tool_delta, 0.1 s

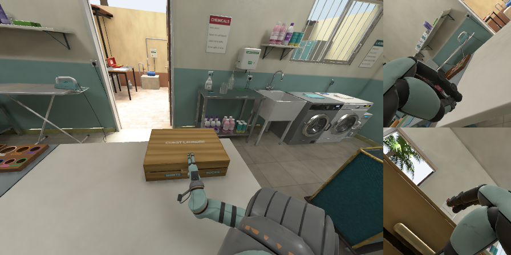R 25 511 465, -14 39 91, -6 -92 39, 81, tips 13 -8 103, 18 89 104, 3 89 105. L -423 513 -51, -35 82 45, 51 57 -64, 0, tips 12 -41 100, 21 -40 104, 3 -40 105. Base. Head -49 29. Camera 1427, 4 53 85, 100 -7 0

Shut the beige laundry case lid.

R500494504500500500499t499503501i500500500m500499500 L500500500t495504501i500501500m500498501 B500500500 E501500
